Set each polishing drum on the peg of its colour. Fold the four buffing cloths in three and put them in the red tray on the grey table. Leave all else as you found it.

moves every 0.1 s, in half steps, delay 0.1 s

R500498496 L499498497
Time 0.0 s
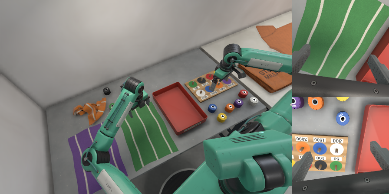C553 R590679399500600500422500438110e676635367 L475693371500600499578500562110e428676300

R500494496 L499494497
R501484498e499484502 L499484497e502486501
R501468498e499470502 L500470496e502470501
R500456496e498458503 L502456497e502460501
R500448496e497452501 L500448496e502454504
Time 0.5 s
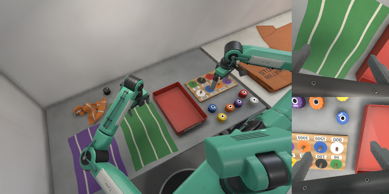C553 R590675399500600500422500438110e676631367 L475689371500600499578500562110e428673300

R499448497e497452501 L499448497e502454504
R499454497e498458503 L499454497e501458503
R500458496e498460503 L499458497e502460501
R500456496e499458502 L499456497e502458501
R500456496e499458502 L499456497e502458501
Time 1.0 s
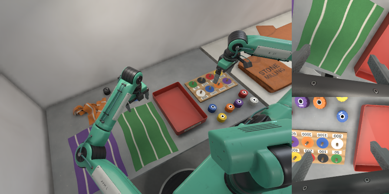C553 R589662399500600500422500438110e676619367 L475676371500600499578500562110e429661300

R499458497e499458502 L499458497e502460501
R499460497e499460502 L499460497e502460501
R502462497e499462502 L499462497e502462501
R502458497e499460502 L499458497e502460501
R500462496e498460503 L500462496e500462500
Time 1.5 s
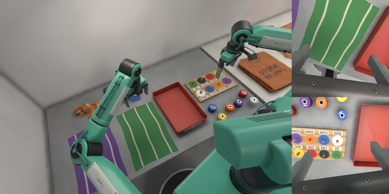C553 R590651399500600500422500438110e676608367 L475665371500600499578500562110e429650300

R500474496e500468504 L500474496e501470498
R499488497 L499488497
hold
hold
hold
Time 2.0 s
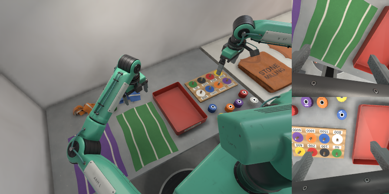C553 R589647399500600500422500438110e676602367 L475661371500600499578500562110e429644300

hold
R502516492500508500497
R502538489500518500492 L500498496
R502560489500526500500
R500574488502532501494
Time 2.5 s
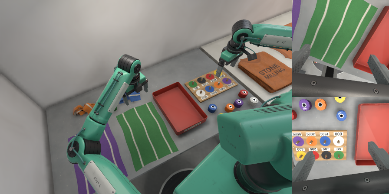C553 R590653398500600500416500445102e677604367 L475661371500600499578500562110e429644300

R501582487502536501500
R502582485500536500495
R502580485500536500500
R501580487500536500495
R501582487500536500500
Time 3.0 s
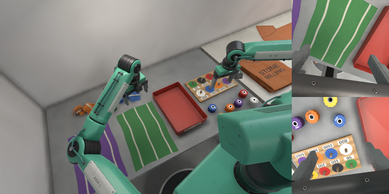C553 R590676396500600500403500476086e677605367 L475661371500600499578500562110e429644300

R502582485500536500494
R503580488502536501500
R503580488502536501495
R501580487500536500500
R501578487500534500500
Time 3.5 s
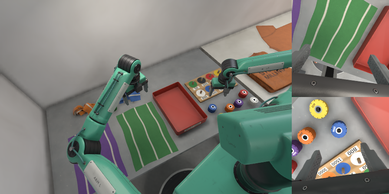C553 R591699393500600500401500510075e676611371 L475661371500600499578500562110e429644300

R502562489500528500500
R501540491502520501500
R500518493
R500504496500502500497
hold
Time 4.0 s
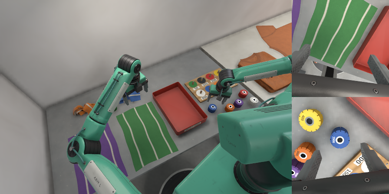C553 R591711391500600500404500528075e675620374 L475661371500600499578500562110e429644300

hold
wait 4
R500496496
R499494495
hold
hold
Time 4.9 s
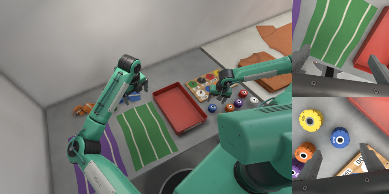C553 R591711391500600500404500528072e675620374 L475661371500600499578500562110e429644300

hold
R502514497
R504532498501500498496
R503550499
R500560500
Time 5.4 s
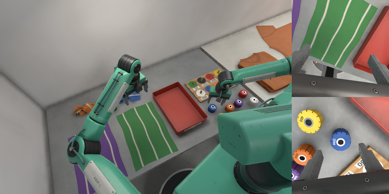C553 R592716391500600500404500528068e675622374 L475661371500600499578500562110e429644300

R499564497
R500562496
R499548497502500501500
R499534497
R499516497
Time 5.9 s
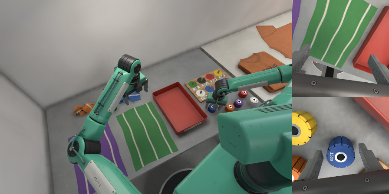C553 R592732391500600500404500528068e674636376 L475661371500600499578500562110e429644300

hold
hold
R501496498500500500465
hold
hold
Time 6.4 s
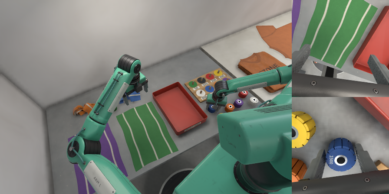C553 R592733391500600500404500528047e674637375 L475661371500600499578500562110e429644300

R499498497
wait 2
R499476497
R499452497
R501426503
R503416511
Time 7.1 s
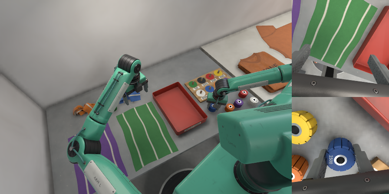C553 R592728391500600500404500528048e674633375 L475661371500600499578500562110e429644300

R508436540
R513466571
R514488588
R514496593
R515498591
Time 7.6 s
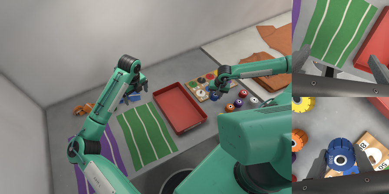C553 R594715405500600500404500528048e675625375 L475661371500600499578500562110e429644300

R513496590
R513498590
R512504584
R508516556
R503526525
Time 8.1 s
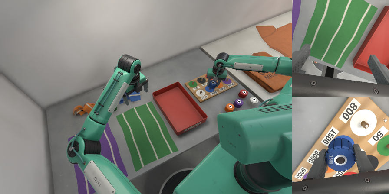C553 R598716430500600500404500528048e671640378 L475661371500600499578500562110e429644300

R501518505
hold
hold
hold
R500502496
